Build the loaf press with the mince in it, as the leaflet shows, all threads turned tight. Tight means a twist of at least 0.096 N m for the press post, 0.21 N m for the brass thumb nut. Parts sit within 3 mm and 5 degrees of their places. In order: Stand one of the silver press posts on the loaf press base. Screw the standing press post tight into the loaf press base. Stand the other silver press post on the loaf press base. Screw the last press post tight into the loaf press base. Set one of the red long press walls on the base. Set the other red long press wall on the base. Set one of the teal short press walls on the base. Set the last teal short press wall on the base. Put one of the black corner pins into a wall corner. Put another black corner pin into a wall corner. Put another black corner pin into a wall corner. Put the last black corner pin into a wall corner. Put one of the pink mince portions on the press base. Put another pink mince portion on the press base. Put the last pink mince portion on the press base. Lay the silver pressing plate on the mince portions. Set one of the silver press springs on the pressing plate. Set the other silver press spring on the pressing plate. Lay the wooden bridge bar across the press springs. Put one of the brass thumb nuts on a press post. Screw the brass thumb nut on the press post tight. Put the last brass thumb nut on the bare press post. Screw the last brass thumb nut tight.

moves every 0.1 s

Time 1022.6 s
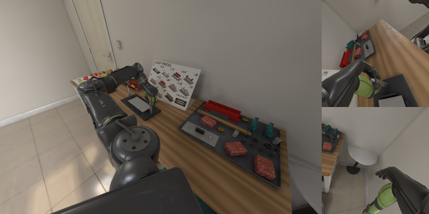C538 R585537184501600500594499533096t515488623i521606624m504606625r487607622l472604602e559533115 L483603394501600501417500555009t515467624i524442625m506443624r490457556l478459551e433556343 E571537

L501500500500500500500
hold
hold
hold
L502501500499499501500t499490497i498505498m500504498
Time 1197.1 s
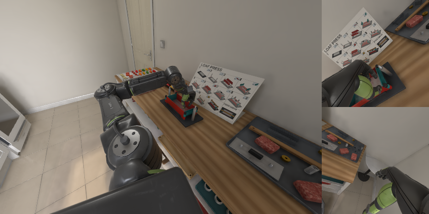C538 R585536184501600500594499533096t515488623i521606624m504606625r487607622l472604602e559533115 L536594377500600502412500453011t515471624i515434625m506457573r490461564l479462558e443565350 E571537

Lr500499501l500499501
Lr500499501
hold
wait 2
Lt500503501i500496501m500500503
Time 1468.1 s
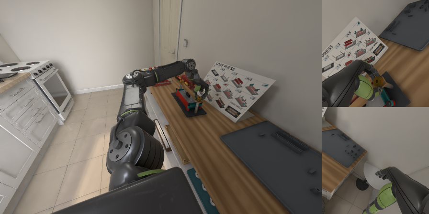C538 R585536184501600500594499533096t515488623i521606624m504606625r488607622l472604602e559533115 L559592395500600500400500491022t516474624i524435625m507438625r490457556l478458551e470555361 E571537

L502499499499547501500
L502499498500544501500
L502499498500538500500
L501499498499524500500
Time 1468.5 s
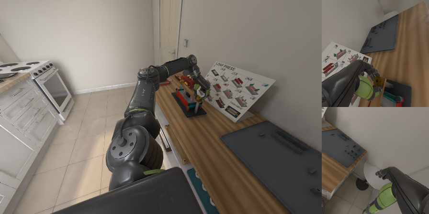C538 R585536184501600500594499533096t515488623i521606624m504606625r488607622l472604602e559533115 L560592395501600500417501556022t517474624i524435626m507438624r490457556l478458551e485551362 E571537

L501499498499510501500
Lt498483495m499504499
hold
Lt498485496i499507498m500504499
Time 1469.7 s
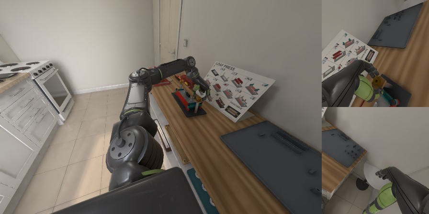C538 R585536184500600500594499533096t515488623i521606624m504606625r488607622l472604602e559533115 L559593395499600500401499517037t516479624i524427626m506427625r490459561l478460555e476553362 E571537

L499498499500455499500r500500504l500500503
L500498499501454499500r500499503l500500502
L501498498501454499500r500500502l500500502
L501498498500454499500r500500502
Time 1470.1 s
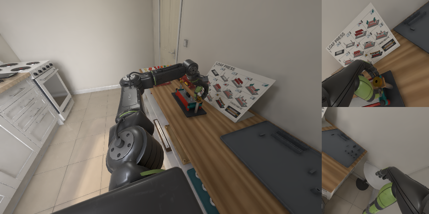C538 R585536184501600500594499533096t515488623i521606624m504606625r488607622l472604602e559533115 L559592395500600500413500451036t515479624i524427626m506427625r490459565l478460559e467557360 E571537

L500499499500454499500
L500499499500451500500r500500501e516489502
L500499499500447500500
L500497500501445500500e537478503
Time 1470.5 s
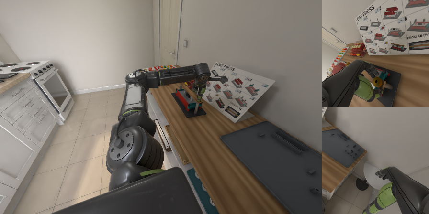C538 R585537184501600500594499533096t515488623i521606624m504606625r488607622l472604602e559533115 L559593394501600499469499405036t515479624i524427626m506427625r490459566l478460559e472554362 E571537

L500499499501444500500
L500497500501443500500
L499499499500444501500e553482495
L499499498500444501500
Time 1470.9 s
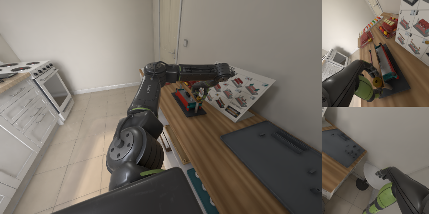C538 R585536184501600500594499533096t515488623i521606624m504606625r488607622l472604602e558533115 L558592395500600500549500413036t515479624i524427626m506427625r490459566l478460559e492545361 E571537

L499499498501444500500t500499500i500502500
L500500498500450500500t500495500i500506500m500504501e546495488
L499500499500459500500e538489486
L499498499501474500500t499495500i500506500m500505500
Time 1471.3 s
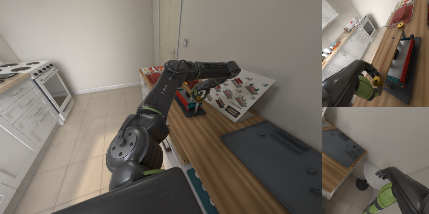C538 R585536184500600500594499533096t515488623i521606624m504606625r488607622l472604602e558533115 L558593394500600500593500464028t516474624i524432626m506431626r490459566l478460559e511542356 E571537

Lt499496500i500506500m500506500e509495495
L499498499500507500500t500495500i499501500m500506500
L499498500499521500500t500501500m500505500
L499499500499534500500t500496499i499506499m500502499
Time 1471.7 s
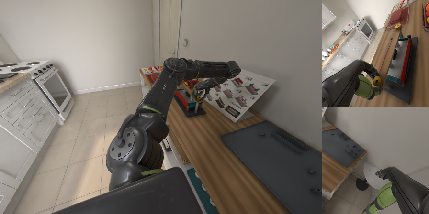C538 R585536184500600500594499533096t515488623i521606624m504606625r488607622l472604602e558533115 L558592394500600500586500449025t515474625i524433626m506436626r490459566l478460559e510540356 E571537

L499499500500544500500t500489497i499510498m500504498r500500498l501500499
L500499500500549500500t500485496m500504497r500500497l501500497e457501510
L500499500499551500500m500505498
L500499500499551500500r500500497
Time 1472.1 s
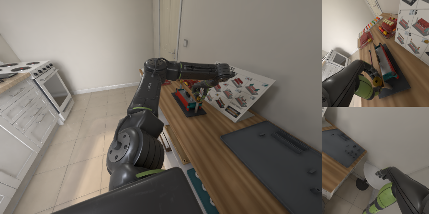C538 R585536184500600500594499533096t515488623i521606624m504606625r488607622l472604602e559533115 L558593394500600500530500405022t514472624i524435626m506435625r490459563l479460556e492541360 E571537

L500499500500551500500i499509498r500500497l500500498
L500499500500551500500l500500498
L501499500499550500500r500500497l500499498
L501500500499550500500t502486496i498508497l500499498
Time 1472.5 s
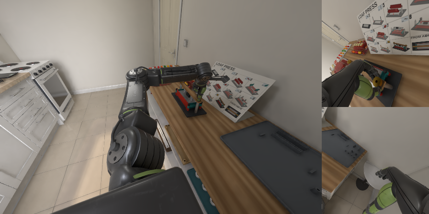C538 R585536184501600500594499533096t515488623i521606624m504606625r488607622l472604602e559533115 L559592395500600499457499410022t514473624i524436626m506436625r490459560l479460554e474551361 E571537

L501500500500549500500t502485496m500506498r500499497l500499498
L501500500500548500500l500499498
L501500500500547501500t502483495i499509497m500506497r500499498l500499498
L501500500500545501500t502481494i499510497
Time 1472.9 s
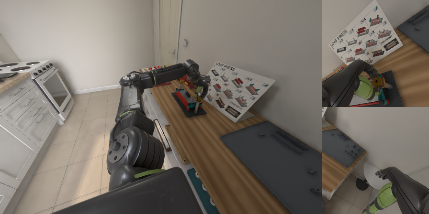C538 R585536184501600500594499533096t515488623i521606624m504606625r488607622l472604602e559533115 L559592395500600499412500452022t515473624i524436625m506436625r490459557l478459552e467556360 E571537

L501501499500544500500t502481495r499499499
L501500499500545500500t502482495
L500501499500547501500r499499499
L501501499500548501500
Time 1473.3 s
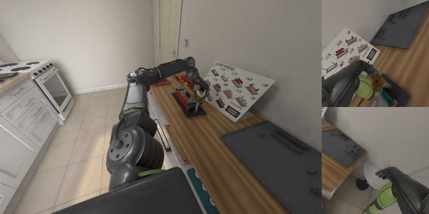C538 R585536184501600500594499533096t515488623i521606624m504606625r488607622l472604602e559533115 L559592395500600500403500526022t515473624i525436625m506436624r490458556l478458551e474553362 E571537

L501500499500543500500
L500500498500534500500
L500500498500520501500
hold
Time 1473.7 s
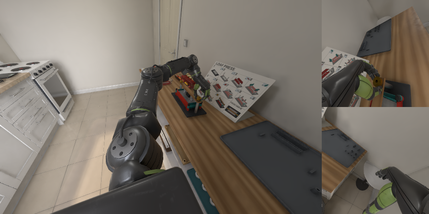C538 R585536184501600500594499533096t515488623i521606624m504606625r488607622l472604602e558533115 L559592395501600500422501562022t516473624i525436625m506437624r489458556l478458551e488550362 E571537

hold
hold
L500500499500499500500t500491498i499505499m500503499
L500499499500498500500t501500500i500500501m500501500
L499499499500496500500t500502500i500498500m500498500
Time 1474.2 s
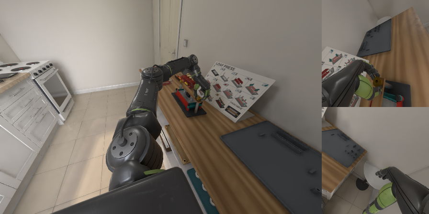C538 R585536184501600500594499533096t515488623i521606624m504606625r488607622l472604602e559533115 L560592395501600500421501561022t515473624i525436626m507436624r489458556l478458551e489550362 E571537

L499499499500493500500t500504500i500496500m500496500
L499499500501484500500t500505500i500492499m500492500r500501502l500501501e479500500
L499499500501472500500t500505500i499493500r501503503l500500503
L499499499500462500500t500502500i499496500r500502506l500501503
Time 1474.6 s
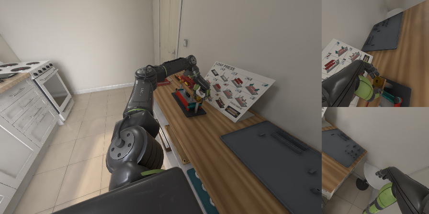C538 R585536184500600500594500533096t515488623i521606624m504606625r488607622l472604602e558533115 L559593395500600500408500540035t515479625i524428625m507429625r490459558l478459552e480551362 E571537

L499498499500456499500r500501504l501502506
L500497499501454499500t500499500r500500503
L500497498501454499500r500500502l500500503
L500498498500455499500r500500502l500500502
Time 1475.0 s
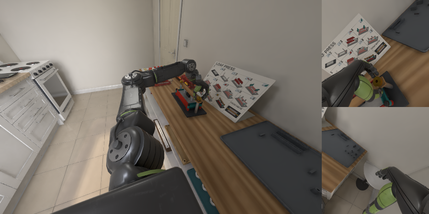C538 R585536184501600500594499533096t515488623i521606624m504606625r488607622l472604602e559533115 L559593395499600500401499483037t515479625i524427626m507428625r490460562l479461558e468556361 E571537

L500498499500454499500r500500502
L500499499501453500500r500500502
L500498499501451500500r500500502
L500499499500448500500e526482503
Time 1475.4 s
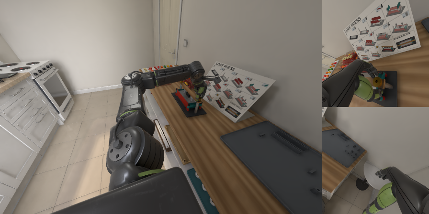C538 R585536184501600500594499533096t515488623i521606624m504606625r488607622l472604602e559533115 L559592395500600500442500419036t515479625i524427626m507428625r490460565l478461559e469555361 E571537

L500499499500446500500
L500497500501444500500
L500499499501443500500e550476498
L500499499501443500500
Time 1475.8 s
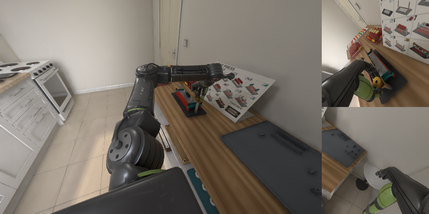C538 R585536184501600500594499533096t515488623i521606624m504606625r488607622l472604602e559533115 L559592394501600500519500402036t515479625i524427626m507428625r490460566l478461559e486546362 E571537

L499499499500443501500
L499500498500443501500t500498500i500502500e554494489
L499499498500449500500t500494500i500506500m500504501
L499499498500458500500e538494487
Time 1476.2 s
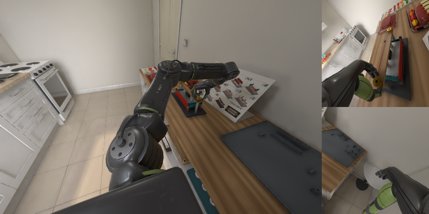C538 R585536184500600500594499533096t515488623i521606624m504606625r488607622l472604602e558533115 L558592394500600500584500446033t515477625i524429626m507429625r490460566l478461559e507543358 E571537

L499499499500473500500t500495500i500506500m500505500
Lt500495500i500506500m500506500e510494494
L499498500500507500500t500501500i500501500m500506500
L499498499500522500500t500498499i500503499m500501499
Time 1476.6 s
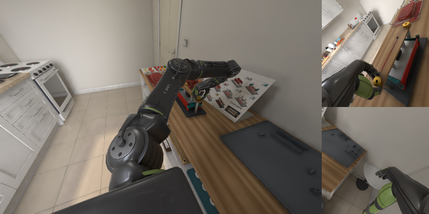C538 R585536184500600500594499533096t515488623i521606624m504606625r488607622l472604602e558533115 L558592394500600500593500464025t515474625i524434626m507434626r490460566l478461559e513540355 E571537

L499499500500534500500t501491498i499506498m500502498r500500499
L500499500500544500500t501485497i499509498m500504498r500500497l501500497
L500499500499549500500t500486497e456501510
L499499500499550500500r500500497
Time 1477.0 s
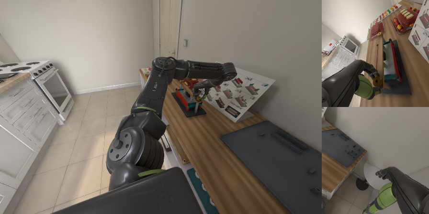C538 R585536184500600500594499533096t515488623i521606624m504606625r488607622l472604602e558533115 L559592394500600500556500417022t515472625i524435626m507434625r490460563l479461557e497540359 E571537

L499500500499551500500m500505498r500500497l501499498
L500500500500551500500t501487496l501499498
L500500500500551500500t501486496i498509498m499506498r500500497l500500498
L500500500500551500500r500499497l500500498
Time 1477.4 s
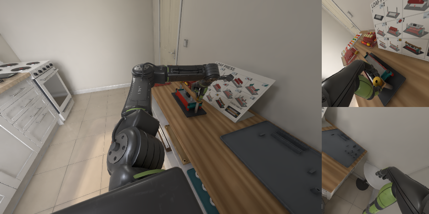C538 R585536184501600500594499533096t515488623i521606624m504606625r488607622l472604602e559533115 L559592395500600500484500401022t515472624i524435626m506435625r490460560l479460554e478548362 E571537

L500500500500550501500t502485496l500500498
L500500500500548501500t502483495i499509497m500506498r500499498l500499498
L501501500499548500500t501482495i499510497r500499498l500499498
L501501500499547500500
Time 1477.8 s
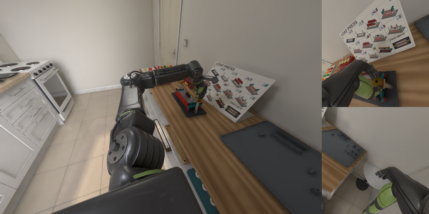C538 R585536184501600500594499533096t515488623i521606624m504606625r488607622l472604602e559533115 L559592395500600499422500438022t515472624i524436626m506436625r490459557l478459552e467556361 E571537

L501501500500545501500r500499499l500499499
L501501500500544501500r499499499
L501501500500544501500
L501501500500547501500
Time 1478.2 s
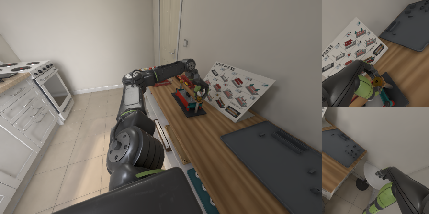C538 R585536184501600500594499533096t515488623i521606624m504606625r488607622l472604602e559533115 L559592395500600500400500499022t515472625i524436626m506436625r490458556l478458551e471554361 E571537

L501501500500548501500
L501501499500542501500
L501501499500534501500
L500501499500521501500
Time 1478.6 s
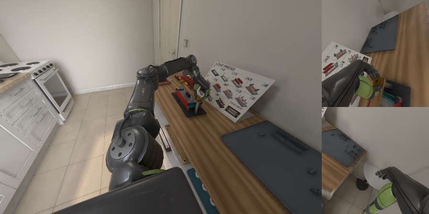C538 R585536184501600500594499533096t515488623i521606624m504606625r488607622l472604602e559533115 L559592395501600500417501556022t516472625i524436626m506436625r490458556l478458551e486550362 E571537

hold
hold
L500499500500500500500
hold
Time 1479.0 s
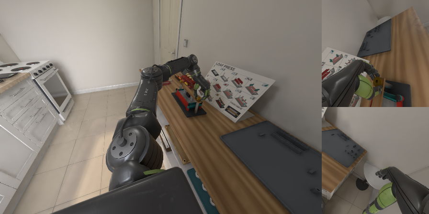C538 R585536184501600500594499533096t515488623i521606624m504606625r488607622l472604602e559533115 L559592395502600500421501562022t516472625i524435626m506436625r490458556l478458551e488550362 E571537

hold
hold
L500501499500499501500t499484495i498509497m500504498r500499500
L500502498500498502500t499493498i499504499m500502499
L500501499500497502500t500501500i500499500m500499500r500501500
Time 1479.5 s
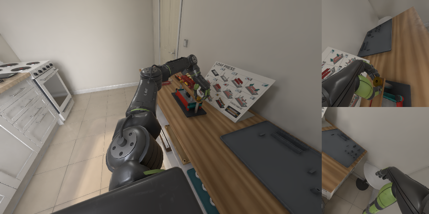C538 R585536184501600500594499533096t515488623i521606624m504606625r488607622l472604602e559533115 L559592395501600500420501560022t515473624i524435626m506436624r490458556l478458551e488550362 E571537

L500501499500494501500t501502500i500497500m500497500r500501500
L500501499500483501500t501504500i500495500m500495500
L500500499501471501500t500506500i500492500m500493501r500501502l500501501
L499499499501462500500i500494500r500501506l500501503
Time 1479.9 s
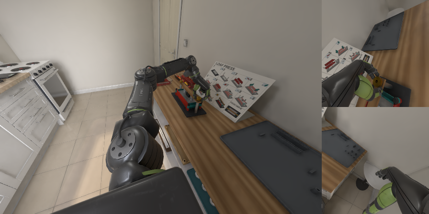C538 R585536184500600500594500533096t515488623i521606624m504606625r488607622l472604602e558533114 L559593395500600500408500539032t516477625i524430626m506431625r490459556l478458551e480552362 E571537

L499498499501457499500t499502500i500497500r500501505l500501503
L499498499500455499500l501502506
L500498498500455499500i500501500r500500502l501501503
L500498498501455499500t500499500r500500502l500500503
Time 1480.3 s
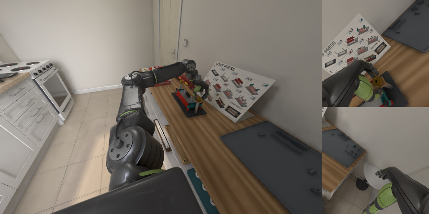C538 R585536184501600500594499533096t515488623i521606624m504606625r488607622l472604602e559533115 L559593395500600500403500474037t515480625i524427626m506428626r490460562l478461557e468556361 E571537

L501498499501455499500r500500502l500500502
L500498499500454500500r500500502
L500498499500451500500r500500502
L500498499500448499500r500500502l501500501e526483503
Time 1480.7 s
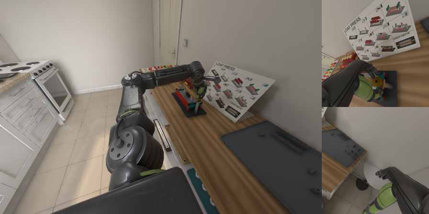C538 R585536184501600500594499533096t515488623i521606624m504606625r488607622l472604602e559533115 L559593394500600500434500425036t515479625i524428626m506428626r490460564l478461559e469556361 E571537

L500499500501446500500
L500498500501445500500
L500500499500443500500e551480499
L500499499500443500500
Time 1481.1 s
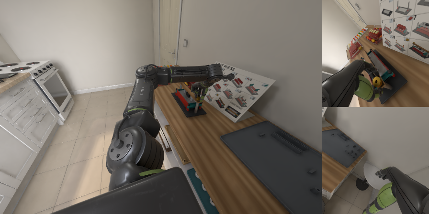C538 R585536184501600500594499533096t515488623i521606624m504606625r488607622l472604602e559533115 L559593394501600500519500402036t515479625i524428626m506428626r490460566l479461559e486547362 E571537

L499499499500443501500e555487492
L499499498500443501500t500498500i500503500m500502500
L499499498501449500500t500494500i500506500m500505500e546494488
L499499498501459500500i500506500m500505500e536489486
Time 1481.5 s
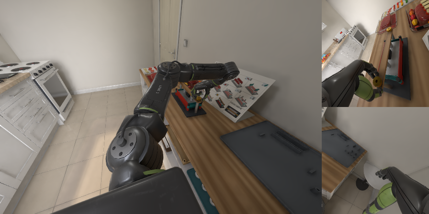C538 R585536184500600500594499533096t515488623i521606624m504606625r488607622l472604602e558533115 L558593394500600500584500447032t515477625i524430626m506430626r490460566l479461559e507543358 E571537

L499498499500475500500t500495500i500507500m501506500
Lt500495500i499502500m501506500
L499498500500507500500t500500499m500506500
L499499500500521500500t500494498i499505498m500502498e484493504
